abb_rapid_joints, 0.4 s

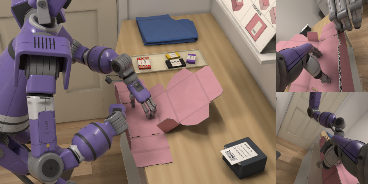R joints 15 38 -16 125 78 -60 -57, 307 -68 809, 7 36 -93, 16 92 37, 36, tips 15 21 124, 21 72 125, 4 73 125, -12 76 122. L joints 43 28 -42 112 31 -65 -12, 434 34 767, 12 7 -99, -54 84 -1, 83, tips 15 2 125, 21 -96 126, 4 -96 125, -12 -97 122. Torso joints 424. Base. Camera 143 -1427 2023, 15 78 -61, 98 -18 0
T_ROB_R: MoveAbsJ [14.6,38.1,-16.3,124.9,78.2,-59.9,-57.2], vmax, fine, tool0;
T_ROB_R: g_MoveTo 35.8;
T_ROB_R: Set_thumb [15.0,21.5,124.3];
T_ROB_R: Set_index [20.8,72.1,124.9];
T_ROB_R: Set_middle [4.2,72.6,125.0];
T_ROB_R: Set_ring [-12.5,75.6,122.3];
T_ROB_L: MoveAbsJ [42.7,27.7,-42.5,111.9,31.2,-64.9,-11.7], vmax, fine, tool0;
T_ROB_L: g_MoveTo 83.0;
T_ROB_L: Set_thumb [15.4,2.1,124.7];
T_ROB_L: Set_index [21.0,-96.2,125.5];
T_ROB_L: Set_middle [3.6,-95.7,125.3];
T_ROB_L: Set_ring [-12.4,-96.9,121.6];
Set_torso [424.1];
Set_base [0.0,0.0,0.0];

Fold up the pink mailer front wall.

T_ROB_R: MoveAbsJ [-1.3,38.2,-8.3,116.8,95.8,-53.7,-84.4], vmax, fine, tool0;
T_ROB_R: g_MoveTo 36.0;
T_ROB_R: Set_thumb [15.1,21.4,124.3];
T_ROB_R: Set_index [20.9,72.2,124.9];
T_ROB_R: Set_middle [4.2,72.7,125.0];
T_ROB_R: Set_ring [-12.9,73.3,121.8];
T_ROB_L: MoveAbsJ [42.2,27.7,-42.8,110.8,30.9,-64.0,-12.1], vmax, fine, tool0;
T_ROB_L: g_MoveTo 80.1;
T_ROB_L: Set_thumb [15.7,0.1,124.7];
T_ROB_L: Set_index [21.9,-96.1,125.0];
T_ROB_L: Set_middle [3.6,-95.5,125.3];
T_ROB_L: Set_ring [-12.4,-96.8,121.6];
Set_base [0.1,0.0,0.0];
